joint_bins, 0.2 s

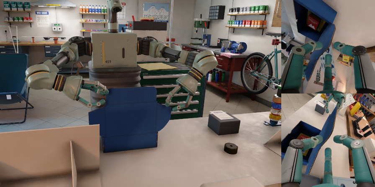R joints 67 31 -45 59 152 -99 53, 619 -115 1118, -1 94 -35, 100 0 -4, 30, tips 0 -23 147, 19 12 147, -20 11 146. L joints 79 35 -67 63 140 -102 -60, 615 172 1057, -1 -61 -79, 47 69 -54, 30, tips 0 23 147, 20 -12 146, -20 -12 147. Torso joints 425. Base. Camera 1458 -171 1393, -92 23 -30, 23 97 2

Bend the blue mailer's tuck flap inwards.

127 127 131 130 125 128 130 53 128 128 128 128 128 128 128 128 128 127 128 128 129 127 130 128 54 128 128 128 128 128 128 128 128 128 128 128 128 128
